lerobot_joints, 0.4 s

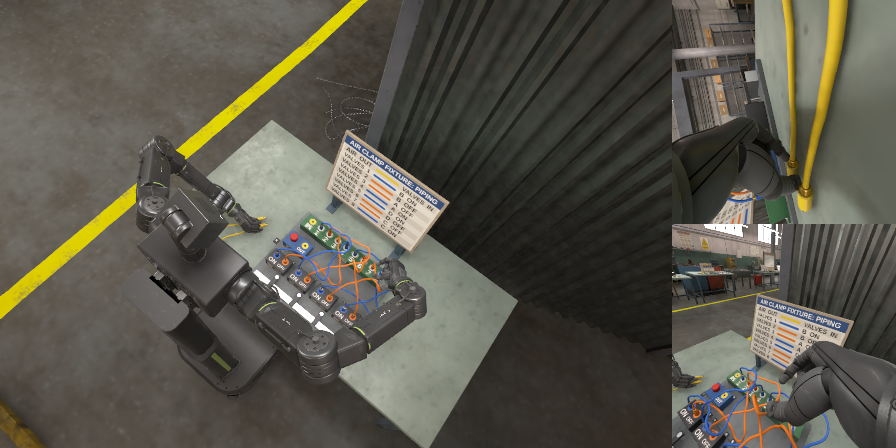R joints 17 132 -34 98 0 65 142, 372 -421 436, -15 55 -82, 97 26 0, 14, tips 13 21 105, 13 58 105, 6 36 62, -8 33 56, -18 33 50. L joints 66 52 -126 106 40 16 -57, 377 95 3, 65 -47 -60, 58 81 -1, 10, tips 13 -23 104, 13 -55 106, 6 -36 60, -8 -34 53, -18 -33 48. Torso joints 846. Base. Camera -108 -485 1652, 38 19 -90, 62 -78 10
{"right_j1.pos": 17.4, "right_j2.pos": 132.0, "right_j3.pos": -34.4, "right_j4.pos": 97.6, "right_j5.pos": 0.1, "right_j6.pos": 65.0, "right_j7.pos": 142.4, "right_grip.pos": 17, "right_thumb_x.pos": 12.7, "right_thumb_y.pos": 20.6, "right_thumb_z.pos": 104.5, "right_index_x.pos": 12.8, "right_index_y.pos": 58.1, "right_index_z.pos": 105.4, "right_middle_x.pos": 5.6, "right_middle_y.pos": 36.1, "right_middle_z.pos": 62.4, "right_ring_x.pos": -8.3, "right_ring_y.pos": 33.4, "right_ring_z.pos": 55.8, "right_little_x.pos": -17.8, "right_little_y.pos": 32.9, "right_little_z.pos": 49.7, "left_j1.pos": 66.3, "left_j2.pos": 51.7, "left_j3.pos": -126.1, "left_j4.pos": 105.8, "left_j5.pos": 40.2, "left_j6.pos": 16.1, "left_j7.pos": -57.2, "left_grip.pos": 12, "left_thumb_x.pos": 12.8, "left_thumb_y.pos": -23.0, "left_thumb_z.pos": 104.3, "left_index_x.pos": 13.1, "left_index_y.pos": -55.5, "left_index_z.pos": 105.9, "left_middle_x.pos": 5.7, "left_middle_y.pos": -35.6, "left_middle_z.pos": 59.9, "left_ring_x.pos": -7.9, "left_ring_y.pos": -34.3, "left_ring_z.pos": 52.6, "left_little_x.pos": -18.0, "left_little_y.pos": -32.8, "left_little_z.pos": 48.5, "t1.pos": 846.1, "forward.pos": 0.0, "left.pos": 0.0, "turn_left.pos": 0.0}

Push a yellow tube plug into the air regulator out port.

{"right_j1.pos": 17.4, "right_j2.pos": 132.0, "right_j3.pos": -34.4, "right_j4.pos": 97.6, "right_j5.pos": 0.1, "right_j6.pos": 65.0, "right_j7.pos": 142.4, "right_grip.pos": 18, "right_thumb_x.pos": 12.2, "right_thumb_y.pos": 20.0, "right_thumb_z.pos": 104.0, "right_index_x.pos": 12.6, "right_index_y.pos": 57.3, "right_index_z.pos": 105.5, "right_middle_x.pos": 5.6, "right_middle_y.pos": 36.2, "right_middle_z.pos": 62.2, "right_ring_x.pos": -8.4, "right_ring_y.pos": 33.5, "right_ring_z.pos": 55.8, "right_little_x.pos": -18.1, "right_little_y.pos": 33.3, "right_little_z.pos": 49.3, "left_j1.pos": 66.1, "left_j2.pos": 51.6, "left_j3.pos": -126.2, "left_j4.pos": 105.3, "left_j5.pos": 40.1, "left_j6.pos": 16.5, "left_j7.pos": -57.1, "left_grip.pos": 3, "left_thumb_x.pos": 12.8, "left_thumb_y.pos": -28.0, "left_thumb_z.pos": 104.3, "left_index_x.pos": 13.1, "left_index_y.pos": -48.5, "left_index_z.pos": 105.3, "left_middle_x.pos": 5.2, "left_middle_y.pos": -36.0, "left_middle_z.pos": 61.7, "left_ring_x.pos": -7.9, "left_ring_y.pos": -33.3, "left_ring_z.pos": 55.9, "left_little_x.pos": -18.0, "left_little_y.pos": -32.8, "left_little_z.pos": 49.7, "t1.pos": 846.1, "forward.pos": 0.1, "left.pos": 0.0, "turn_left.pos": 0.0}
